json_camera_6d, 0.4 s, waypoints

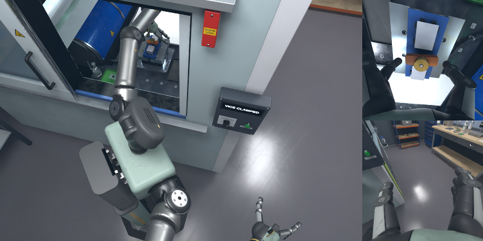R 362 355 928, 65 -43 63, 74 55 -39, 126, tips 0 -75 145, 23 74 147, 0 74 147, -23 74 147. L -187 -520 1584, 0 47 88, -99 -13 7, 89, tips 0 54 145, 23 -103 129, 0 -53 147, -23 -103 129. Base. Camera 1349, 0 -47 -88
{"right": {"position": [0.362, 0.355, 0.928], "rotation": [0.180, -0.715, -0.675, 0.738, 0.552, -0.388], "gripper": 0.126, "thumb": [0.000, -0.075, 0.145], "index": [0.023, 0.074, 0.147], "middle": [0.000, 0.074, 0.147], "ring": [-0.023, 0.074, 0.147]}, "left": {"position": [-0.187, -0.520, 1.584], "rotation": [-0.147, 0.875, -0.461, -0.989, -0.132, 0.065], "gripper": 0.089, "thumb": [0.000, 0.054, 0.145], "index": [0.023, -0.103, 0.129], "middle": [0.000, -0.053, 0.147], "ring": [-0.023, -0.103, 0.129]}, "base": [0.000, 0.000, 0.000]}

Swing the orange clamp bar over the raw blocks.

{"right": {"position": [0.362, 0.355, 0.927], "rotation": [0.180, -0.715, -0.676, 0.738, 0.552, -0.387], "gripper": 0.126, "thumb": [0.000, -0.075, 0.145], "index": [0.023, 0.074, 0.147], "middle": [0.000, 0.074, 0.147], "ring": [-0.023, 0.074, 0.147]}, "left": {"position": [-0.187, -0.517, 1.587], "rotation": [-0.147, 0.875, -0.461, -0.989, -0.132, 0.065], "gripper": 0.090, "thumb": [0.000, 0.055, 0.145], "index": [0.023, -0.102, 0.130], "middle": [0.000, -0.053, 0.147], "ring": [-0.023, -0.103, 0.129]}, "base": [0.000, 0.000, 0.000]}
